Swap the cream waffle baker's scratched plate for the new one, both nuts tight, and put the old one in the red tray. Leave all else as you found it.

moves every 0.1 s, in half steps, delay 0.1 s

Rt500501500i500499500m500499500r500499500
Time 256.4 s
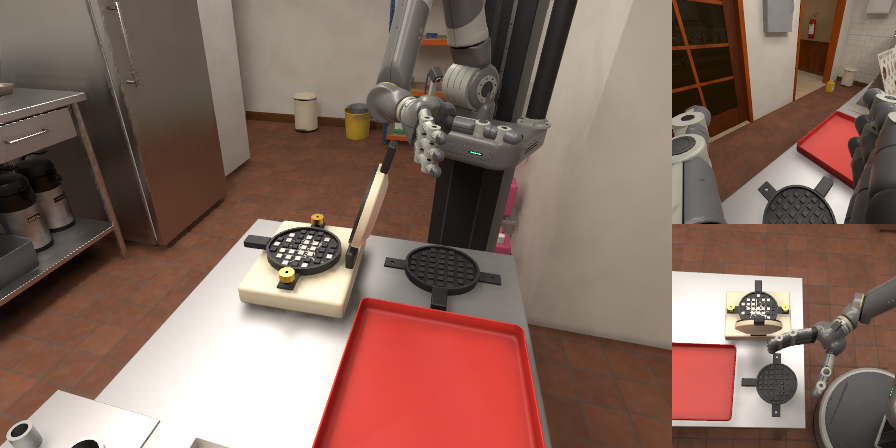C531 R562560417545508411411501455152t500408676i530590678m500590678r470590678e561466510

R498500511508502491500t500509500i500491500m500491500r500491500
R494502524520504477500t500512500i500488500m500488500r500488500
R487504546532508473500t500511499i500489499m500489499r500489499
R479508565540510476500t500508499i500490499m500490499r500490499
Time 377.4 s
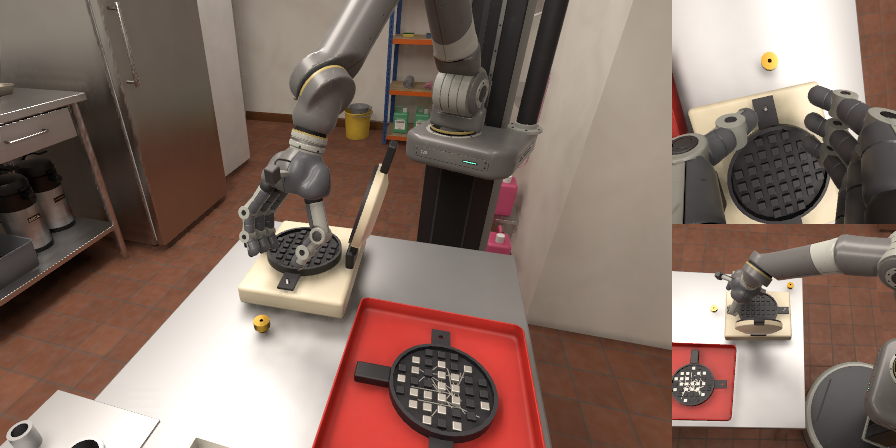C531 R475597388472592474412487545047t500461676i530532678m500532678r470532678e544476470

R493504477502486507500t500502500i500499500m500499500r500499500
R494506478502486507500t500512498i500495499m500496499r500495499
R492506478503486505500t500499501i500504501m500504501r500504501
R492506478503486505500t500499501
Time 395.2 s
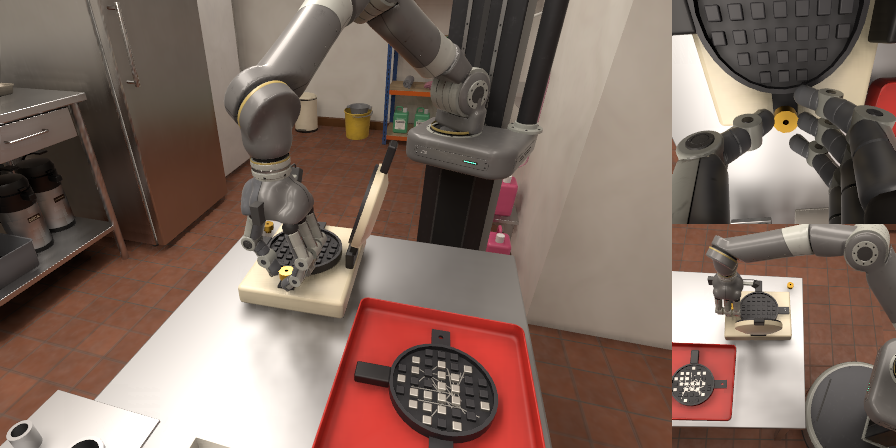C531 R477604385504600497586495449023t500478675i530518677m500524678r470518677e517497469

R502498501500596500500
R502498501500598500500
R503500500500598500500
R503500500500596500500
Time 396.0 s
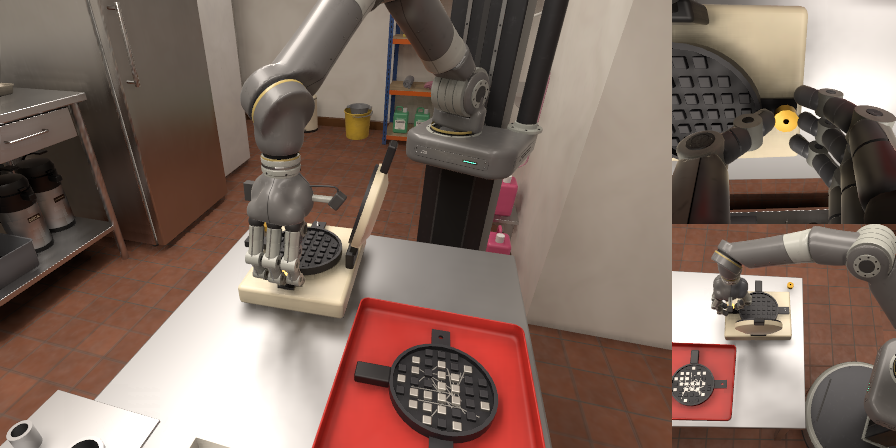C531 R478604386497600495446494416022t500479675i530518677m500524678r470518677e529490462

R501500498500598500500
R501500498500600500500
R500500497500602500500
R500500497500606500500
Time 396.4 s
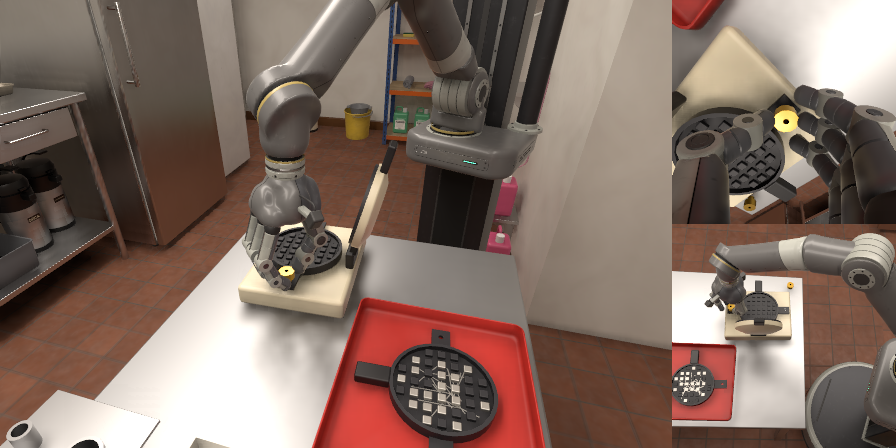C531 R478604385495600498405495468023t500478675i530518677m500524678r470518677e535491456

R500500497500606500500
R500500497500606500500
R497500498500608500500
R497500498500610500500
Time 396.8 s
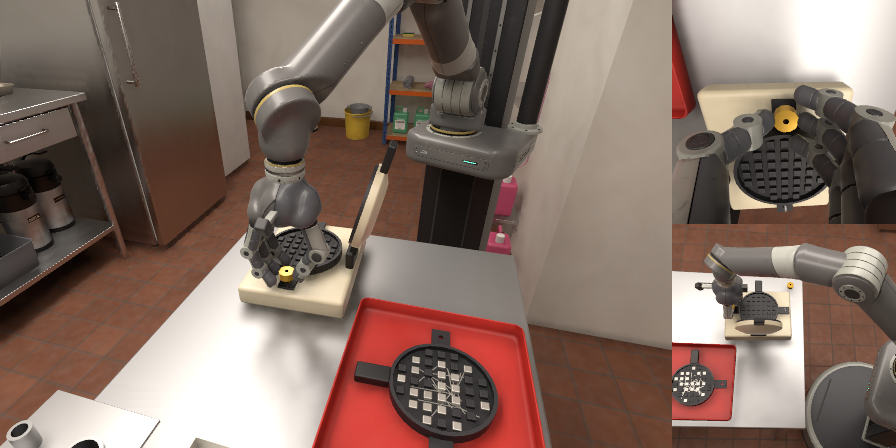C531 R478604385496600502413495548023t500478675i530518677m500524678r470518677e540493450

R497500498500610500500
R496500499500610500500e512514479
R497500500500610500500
R498500503500612500500m500491498
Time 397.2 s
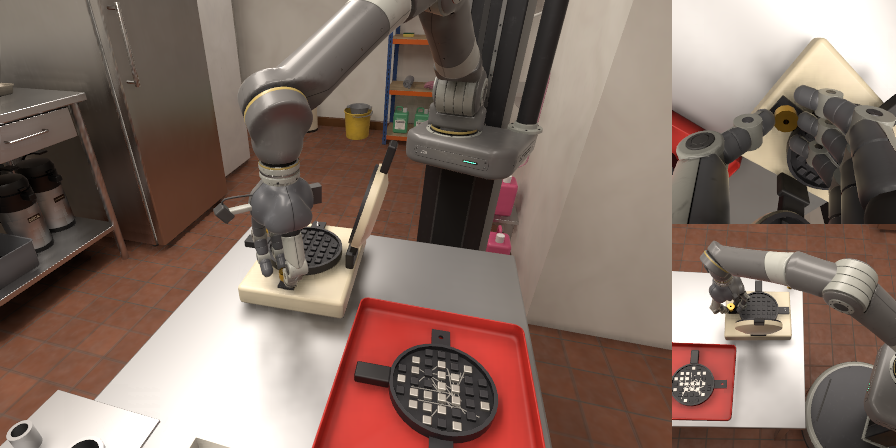C531 R478604384499600504480496598023t500478675i530518677m500524678r470518677e544496444

R498500503500590500500t500503500m500495499
R499500502500544500500t500501500m500499500
Rt500499500i500502500m500502500r500502500
Rt500498499i500503500m500503500r500503500
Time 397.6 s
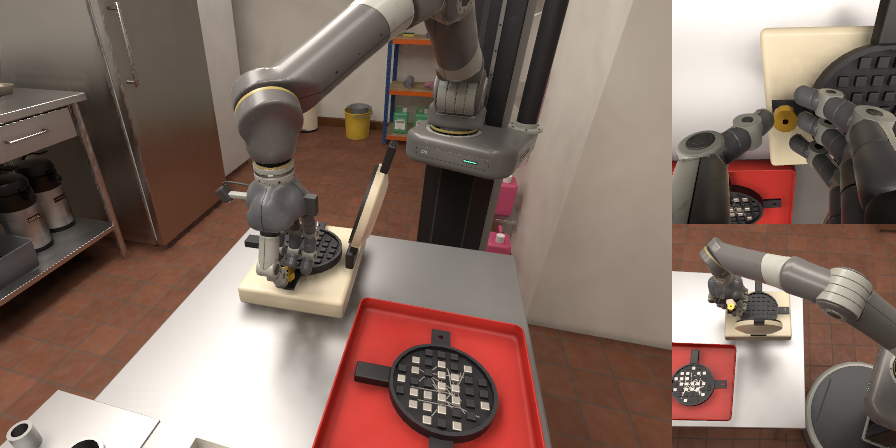C531 R478604385502600504532496595024t500477676i530518677m500524679r470518677e545498442

Rt500496499i500505500m500504499r500505500
Rt500496500i500505500m500504500r500505500
Rm500502500
Rt500497500i500503500m500499500r500504500
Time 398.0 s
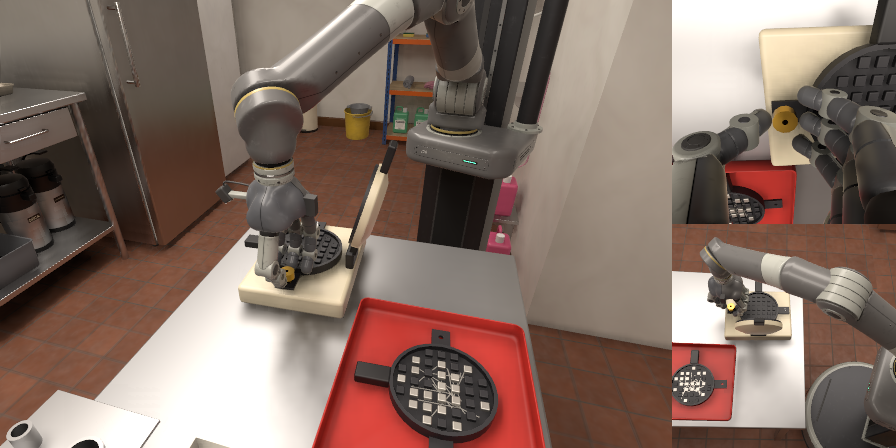C531 R478604385502600504531496595032t500473675i530524677m500528678r470523677e545498442

R502496501500480500500t500498500m500499500
R502490501502438501500
R500488503502406501500i500501501r500501501
R500494503500394500500i500501501r500501501
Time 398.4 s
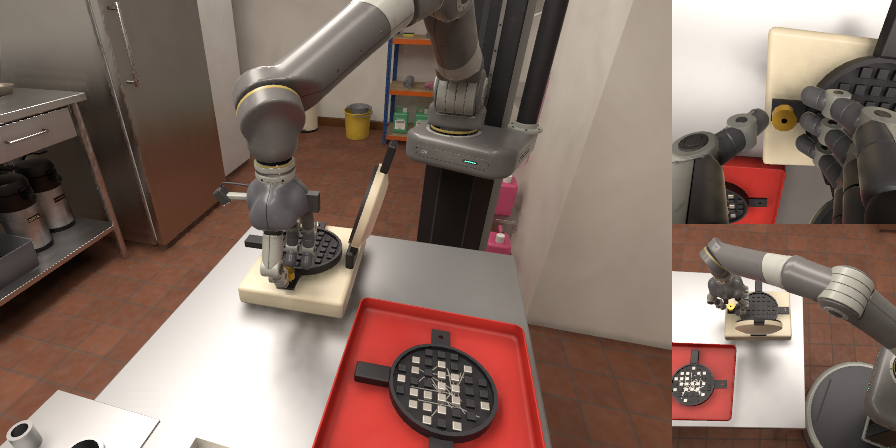C531 R478602385499600505489495599033t500471675i530526677m500527678r470526677e544496445

R499498502500394500500i500501501
R500500500500396500500i500501500
R503500500500396500500e478486531
R502500501500396500500
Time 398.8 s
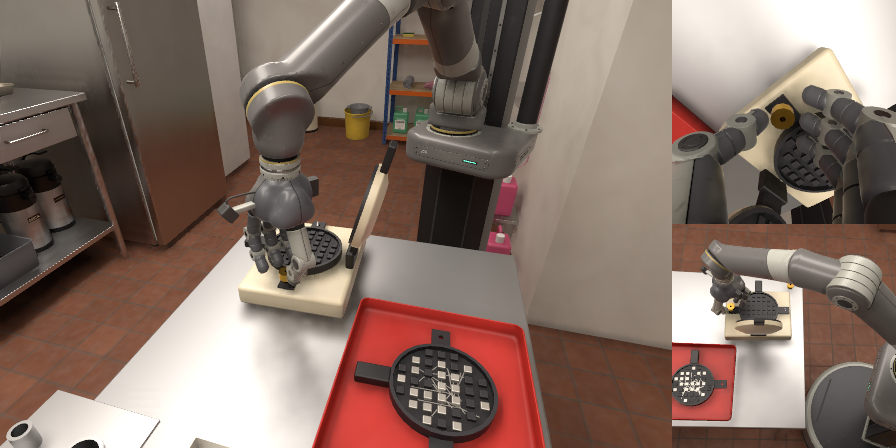C531 R478602385496600503426495568033t500471675i530527678m500527678r470527678e540492451

R499498502500396500500t500499500
R500498500500396500500
R500500500500396500500
R499500502500398500500
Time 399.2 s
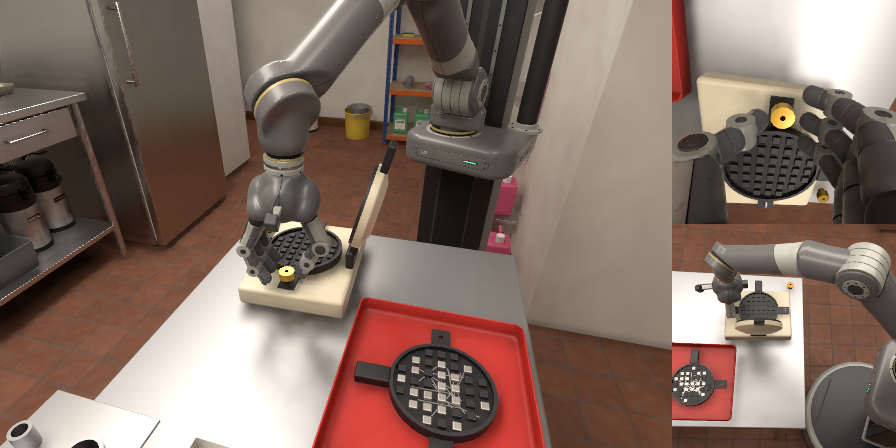C531 R478602385494600499400494493033t500471675i530527678m500527678r470527678e536490456

R502500501500400500500
R500500500500400500500
R499500502500400500500
R499500502501402498500
